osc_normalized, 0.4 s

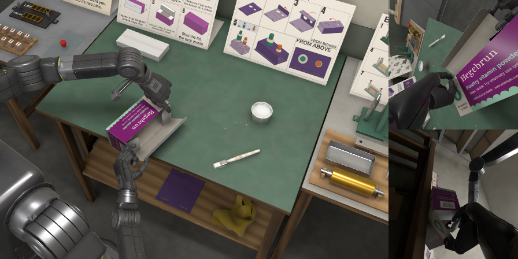R 399 -67 855, 100 5 -6, -2 86 52, 28, tips 15 17 124, 15 77 125, 6 43 74, -10 41 66, -21 39 59. L 587 14 897, 38 37 -85, -13 93 35, 0, tips 33 -77 95, 29 -110 121, 5 -40 64, -10 -38 58, -22 -37 55. Base. Camera -91 -622 1976, 48 34 -81, 59 -81 1

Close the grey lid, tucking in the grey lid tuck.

[0.009, -0.017, 0.075, 0.448, 0.025, -0.018, 0.42, 0.000, 0.000, 0.000, 0.000, 0.000, 0.000, 0.000, 0.000, 0.000, 0.000, 0.000, 0.000, 0.000, 0.000, 0.000, 0.000, 0.000, 0.000, 0.000, 0.000, 0.000, 1.00, 0.000, 0.000, 0.000, 0.000, 0.000, 0.000, 0.000, 0.000, 0.000, 0.000, 0.000, 0.000, 0.000, 0.000, 0.000, 0.000, 0.000, 0.000]
